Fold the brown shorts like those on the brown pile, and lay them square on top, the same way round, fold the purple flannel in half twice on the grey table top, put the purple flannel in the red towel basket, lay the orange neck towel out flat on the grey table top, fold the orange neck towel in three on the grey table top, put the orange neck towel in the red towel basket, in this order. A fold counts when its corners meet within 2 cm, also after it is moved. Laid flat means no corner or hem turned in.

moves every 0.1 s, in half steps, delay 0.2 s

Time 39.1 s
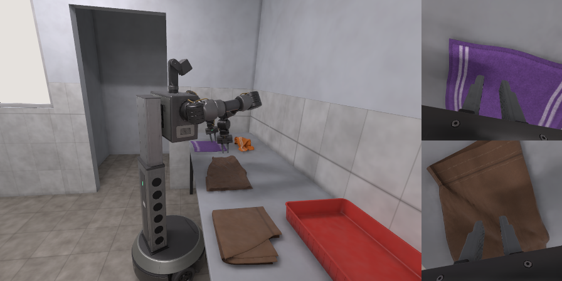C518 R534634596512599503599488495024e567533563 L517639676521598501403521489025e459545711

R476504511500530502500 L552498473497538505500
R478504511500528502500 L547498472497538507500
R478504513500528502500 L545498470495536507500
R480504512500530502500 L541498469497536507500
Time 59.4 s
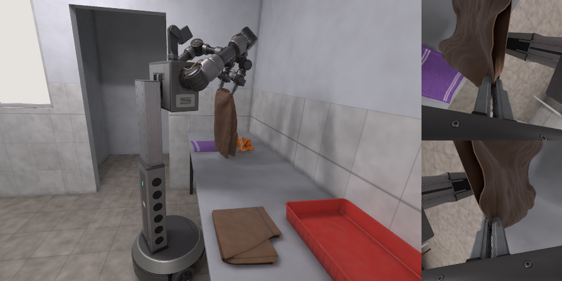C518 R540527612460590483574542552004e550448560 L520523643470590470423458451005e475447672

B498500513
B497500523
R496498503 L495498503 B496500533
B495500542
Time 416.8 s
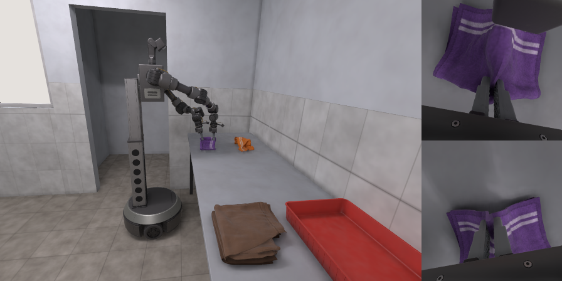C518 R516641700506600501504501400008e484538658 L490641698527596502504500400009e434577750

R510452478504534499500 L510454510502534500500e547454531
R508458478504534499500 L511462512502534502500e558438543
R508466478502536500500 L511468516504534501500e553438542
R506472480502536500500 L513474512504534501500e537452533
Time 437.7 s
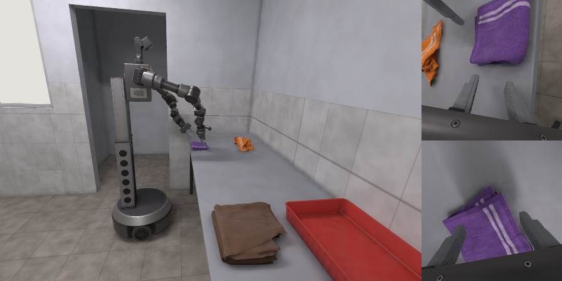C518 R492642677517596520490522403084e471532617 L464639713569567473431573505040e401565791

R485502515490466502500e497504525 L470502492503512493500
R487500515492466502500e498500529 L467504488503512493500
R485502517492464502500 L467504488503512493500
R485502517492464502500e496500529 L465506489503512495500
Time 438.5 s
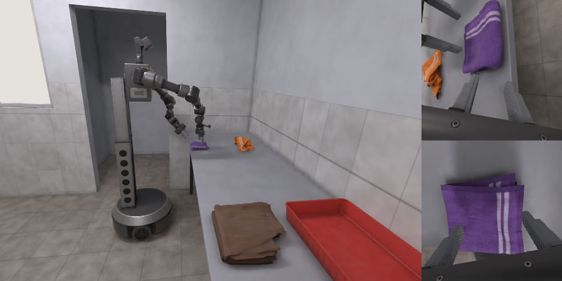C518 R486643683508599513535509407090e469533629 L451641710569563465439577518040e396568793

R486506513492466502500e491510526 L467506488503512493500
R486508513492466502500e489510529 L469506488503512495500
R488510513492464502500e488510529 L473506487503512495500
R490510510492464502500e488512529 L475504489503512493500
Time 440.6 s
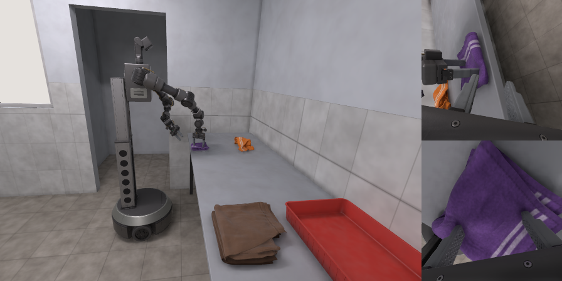C518 R481656688500600500587500451090e459544648 L439643704566557452454582534040e391571793

R510502500500514500500
R515502501500522500500
R519502502500528500500
R521502504500532500500
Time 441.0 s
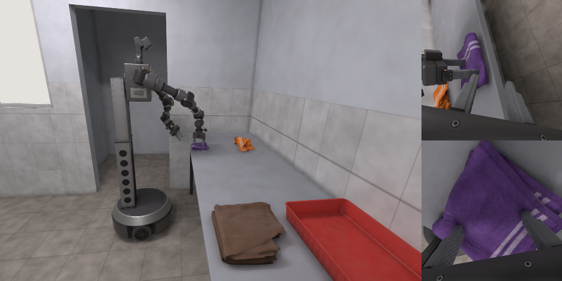C518 R481656689500600500585500447090e458545649 L438643704566557452454582534040e391571793

R521502502500534500500
R521502502500536500500
R516502501500536500500
R515502501500536498500
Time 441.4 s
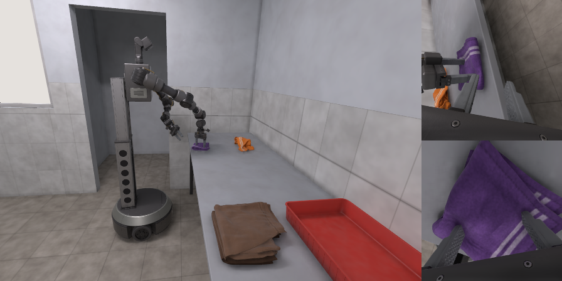C518 R485656689500600500573500431090e456547651 L438643704566557452454582534040e391571793

R510502500500536498500
R508502500500536500500
R504502499500536500500
R502502500500534500500
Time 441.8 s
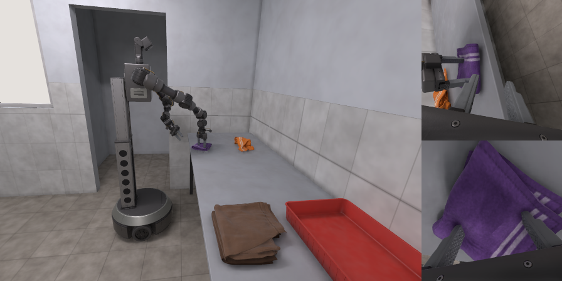C518 R488656690500600500555500416090e454548654 L438643704566557452454582534040e391571793

R502502500500534500500
R502502500500536500500
R502502500500536500500
R502502500500536500500
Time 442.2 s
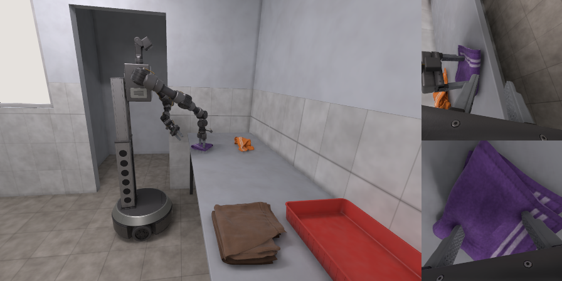C518 R488656690500600500535500406090e452550655 L438643704566557452454582534040e391571793

R500502500500536500500
R500502498500536500500
R500502498500536500500
R502502498500536500500
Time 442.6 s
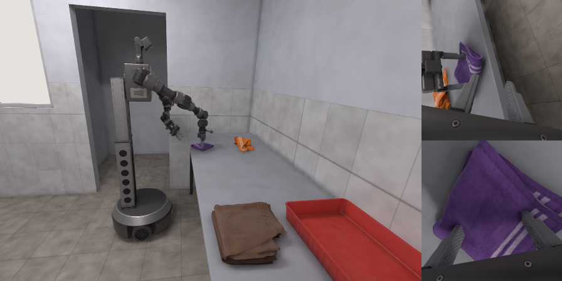C518 R489656690500600500512500401090e451551656 L438643704566557452454582534040e391571793

R500502500500536500500
R498502500500536500500
R498502500500536500500
R496502499500536500500
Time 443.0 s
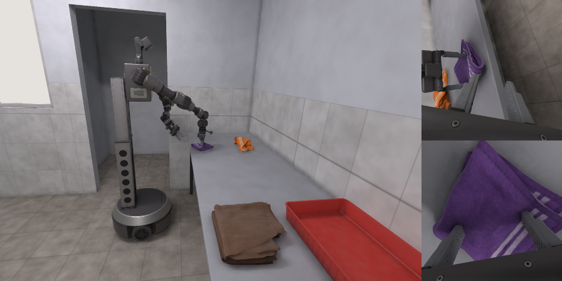C518 R489656690500600500489500401090e450551657 L438643704566557452454582534040e391571793

R494502499500536500500
R493502497500536500500
R493502497500534500500
R491502498500536500500
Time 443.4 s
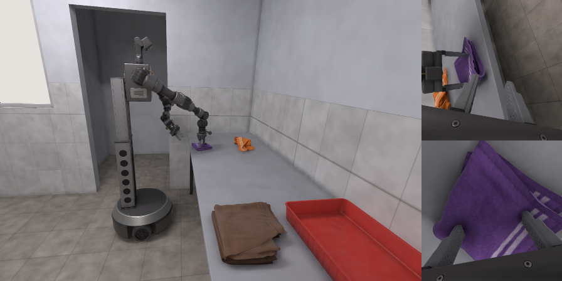C518 R488656690500600500466500406090e451552656 L438643704566557452454582534040e391571793

R489502498500536500500
R487502496500536502500
R487502496500536502500
R485502497500536500500
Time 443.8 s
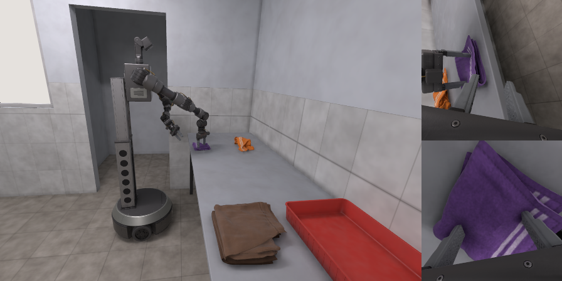C518 R487656690501600500446500416090e452553652 L438643704566557452454582534040e391571793

R485502497500536500500
R487502496500534500500
R487502496500536500500
R485502497500536500500
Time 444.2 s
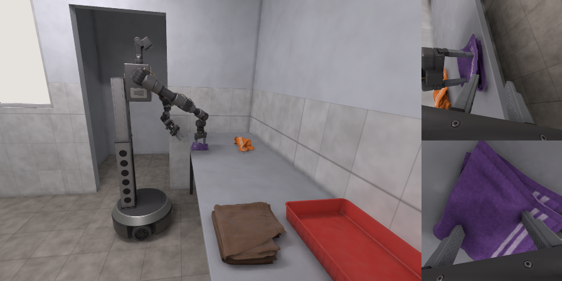C518 R484656689500600500428500431090e453554648 L438643704566557452454582534040e391571793

R483502497500536500500
R483502497502536500500
R483502495500536500500
R481502496500534502500
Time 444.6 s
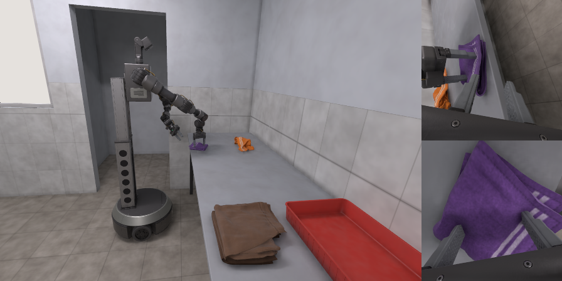C518 R482656689500600500414500449090e454556644 L438643704566557452454582534040e391571793

R481502498500532502500
R483502497500528500500
R487502496500522500500
R491502498500514500500
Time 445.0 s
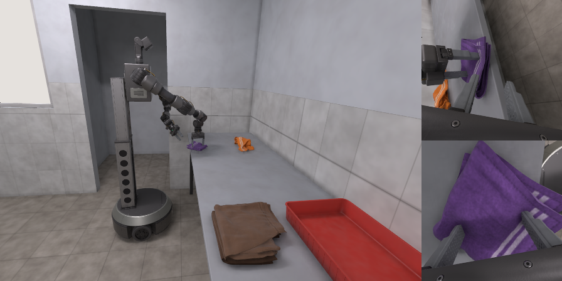C518 R478656688500600500405500469090e453559640 L438643704566557452454582534040e391571793

hold
hold
hold
R498496500
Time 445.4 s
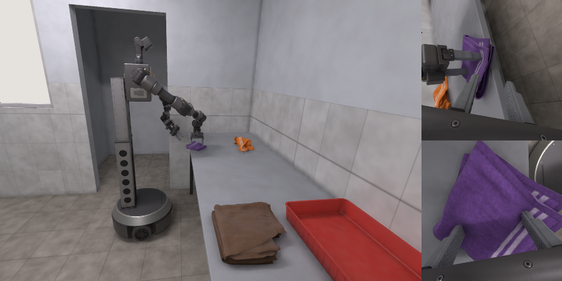C518 R477656688500600500402500479090e453560638 L438643704566557452454582534040e391571793

R498488498500502500495e509492492
R500474498
R499462496500500500490
R499458494502500500500
R496464493504498497493
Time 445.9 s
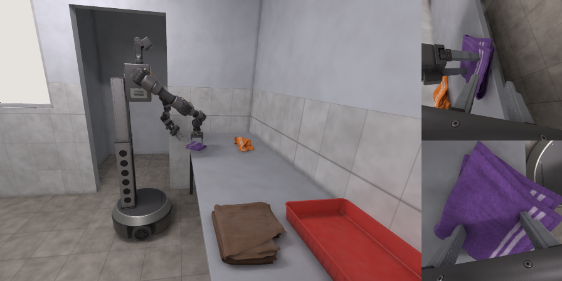C518 R476653688500600500402500480085e454559637 L438643704566557452454582534040e391571793

R494476489510492490500
R489486488517486482494
R482492479522482477500
R474492475523482475493
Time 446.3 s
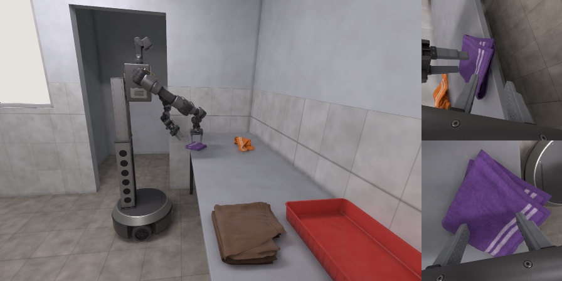C518 R476647687503600503403504477073e457558630 L439643705566557452454582534040e391571793

R470494471523482475500
R463494471523482475494
R461494469523482475500
R461494471522482475494
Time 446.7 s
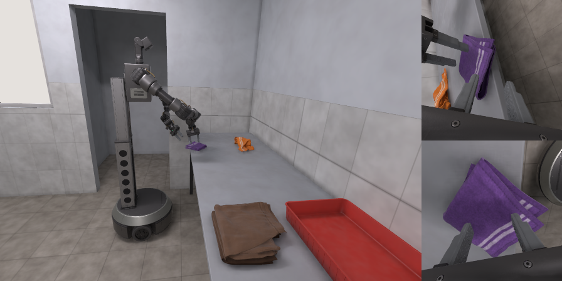C518 R472645682518597518408523468060e455563609 L439643704566557452454582534040e391571793

R464496473522482475500
R464498475521482473497
R465500477519482472500
R467502478516482470496
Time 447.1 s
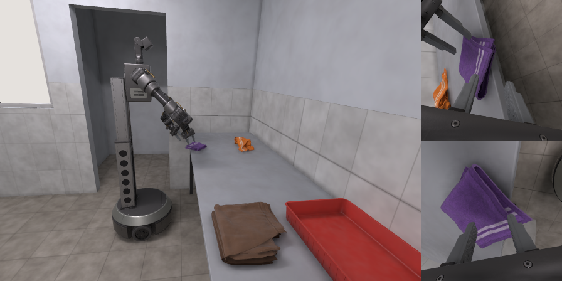C518 R464644677530589535418543462048e448565589 L439643704566557452454582534040e391571793

R469506480514482471500
R469512480516484468496
R467516480516484468500e451528477
R465518480516484466497
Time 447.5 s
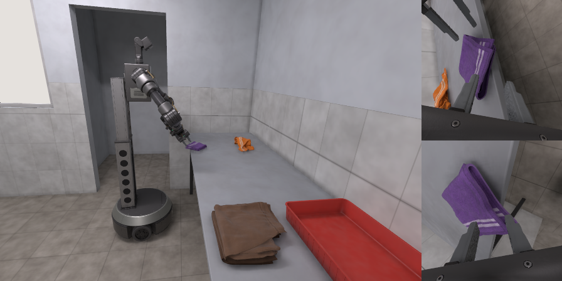C518 R458644672540578548432561459041e440568576 L438643704566557452454582534040e391571793

R468518482516482466500
R464522483514484469500
R466522484512484471500
R471520488511488475496
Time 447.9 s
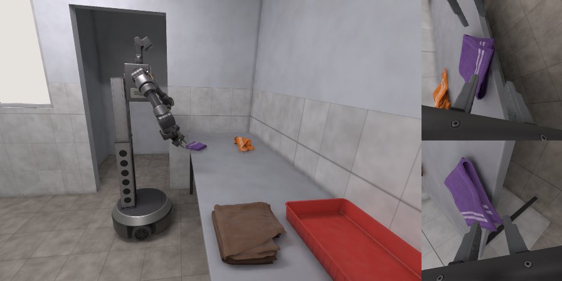C518 R451648668549563561452577459034e430573572 L439643704566557452454582534040e391571793

R478514492509490482500
R485510495506494489500
R493504497503498493500
hold
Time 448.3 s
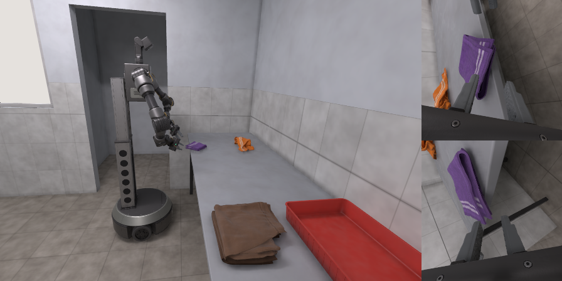C518 R445652665552549570469587462030e422578571 L438643704566557452454582534040e391571793

hold
R505498493 L503504493500500498500
R509494484498500502500 L509508486497500496496
R518488468496500503500 L516518470495500495500
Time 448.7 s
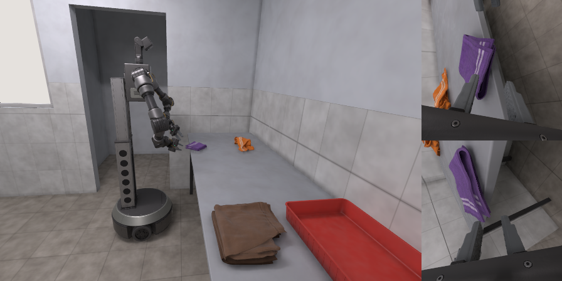C518 R444652665553547571472588462030e421579571 L439643704566557452454582534040e391571793

R526482456493500506500 L524524458494500493500
R535478450491500506500e532450459 L527530450494500491500
R539478451491500508506 L529528451492500489494
R540482465491498508500 L525522462492500491500
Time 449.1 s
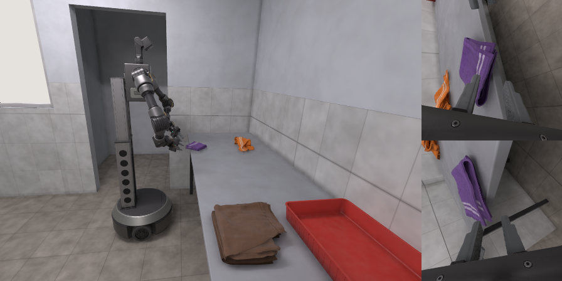C518 R447650660552549569471587460030e423575567 L441646700568554450457584532036e392574788

R541488480491500506500 L520516476494500493500e507516464
R545490493493500506500 L513510485
R552492496493500506500 L513510491
R557492499495500505500 L511506492
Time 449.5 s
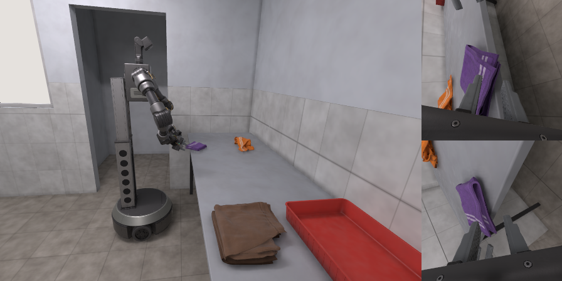C518 R455647653550556567467583455036e429566561 L446651692571547448462588528030e392580778

R555494501495500503500 L509506494
R551496502495500503500 L507504494
R546496503495500505500 L507506494
R537498503495500505500 L509506494
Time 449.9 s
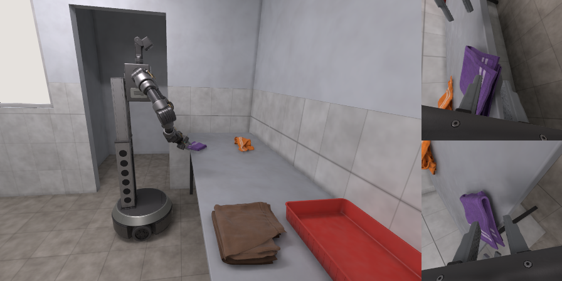C518 R465645652548560564464580452036e435561561 L449652690571547448462588528030e393580775

R527500503495500503500e525484511 L511508492
R519502504e519492513 L514508491
R511506506e511498512 L514510489
R508508509e504506509 L514508489
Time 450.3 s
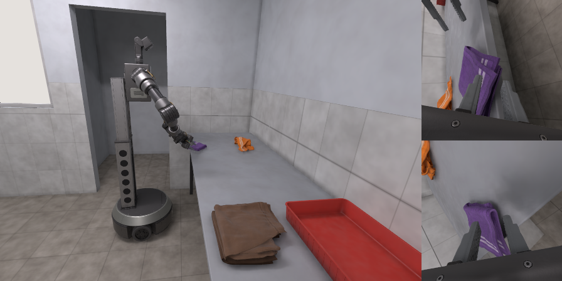C518 R473645653546563562462577449036e440558563 L450653689571547448462588528030e394581773

R504508509 L512508489
R502508508 L511506494
L507504496
R498502502
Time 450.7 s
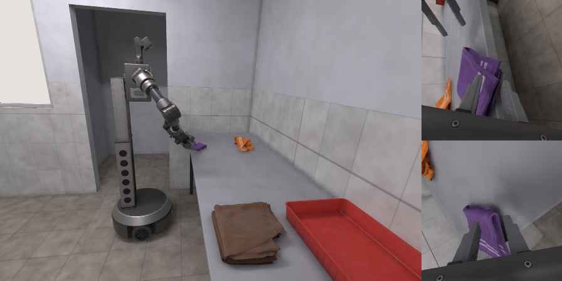C518 R475646654546564562462577449036e441559565 L453655687571547448462588528030e395582770

hold
hold
R500500500
hold
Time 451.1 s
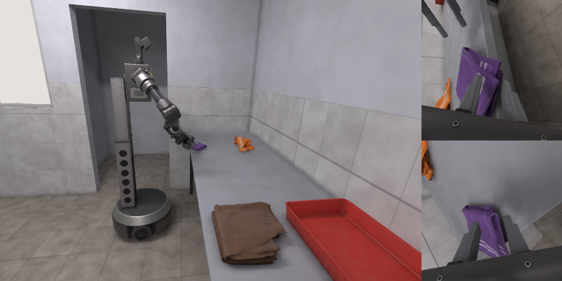C518 R475647655546564562462577449036e441559566 L454656686571547448462588528030e395582769

L500500500500500500490
hold
hold
hold
L500500500500500500490
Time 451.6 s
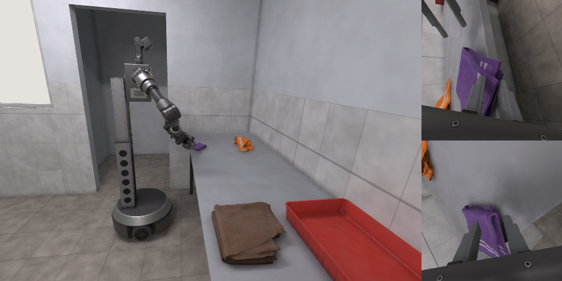C518 R475647655546564562462577449036e441559566 L454656686571547448462588528020e395582769

hold
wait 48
L500500500500500500495
L500500500500500500495
L500500500500500500495
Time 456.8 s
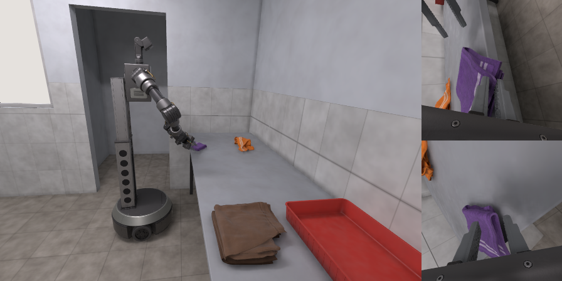C518 R475647655546564562462577449036e441559566 L454656686571547448462588528010e395582769

hold
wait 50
L500498500
L500494500
L500488498
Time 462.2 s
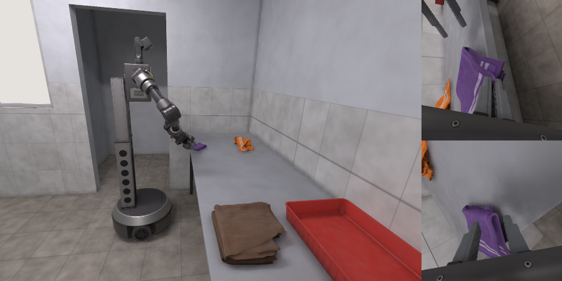C518 R475647655546564562462577449036e441559566 L454656686571547448462588528004e395582769

L499486496
L501486494
L501490494
L500494492
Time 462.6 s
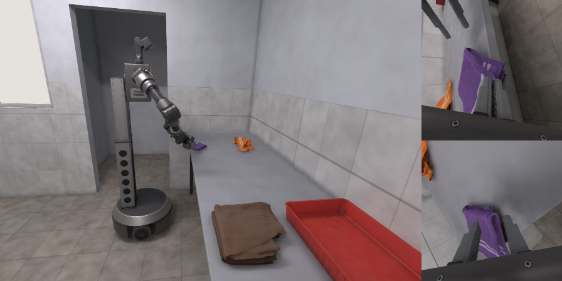C518 R475647655546564562462577449036e441559566 L454654686571547448462588528004e396581770

L500498488
L501500484
L500500482
L500500482
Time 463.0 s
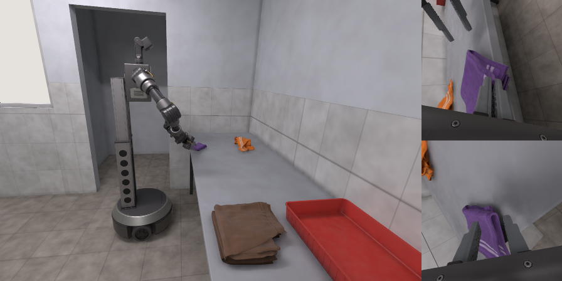C518 R475647655546564562462577449036e441559566 L454653684571547448462588528004e396581770

L501500484
L499500486
R500500500
L499500496
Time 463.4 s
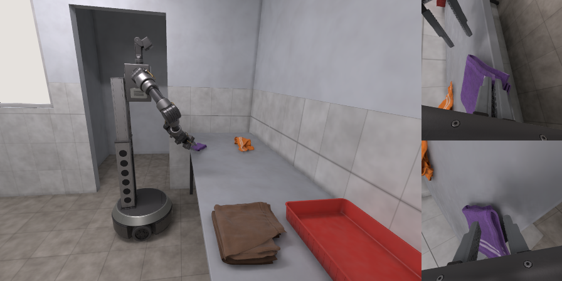C518 R475647655546564562462577449036e441559566 L454653681571547448462588528004e397582767

hold
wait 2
R501502504
R504504507498500502500
R507508515
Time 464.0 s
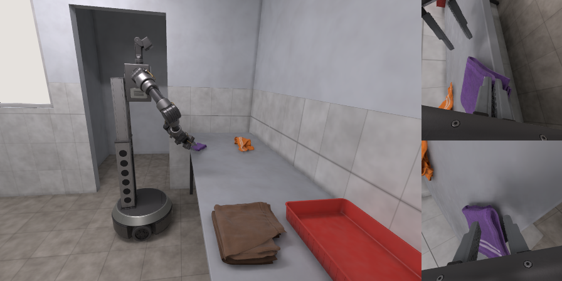C518 R475647655546564562462577449036e441559566 L454653680571547448462588528004e397582766

R512510520
R513514524498500502500
R513516526496500503500
R513516522
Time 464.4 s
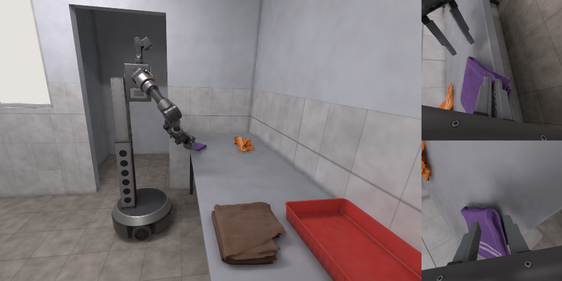C518 R476649658546565561461576448036e442560568 L454653680571547448462588528004e397582766

R512514520496500501500
R512512518
R512510518
R509510513
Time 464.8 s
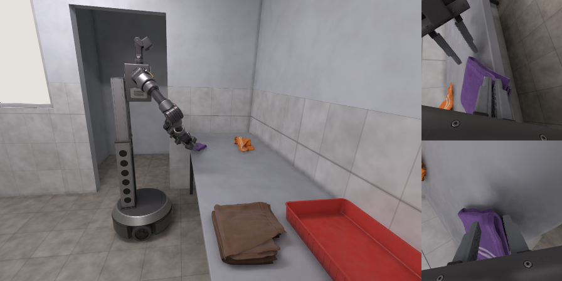C518 R479652662545567560460574447036e444562573 L454653680571547448462588528004e397582766

R506508509
R503506505
hold
R502502500
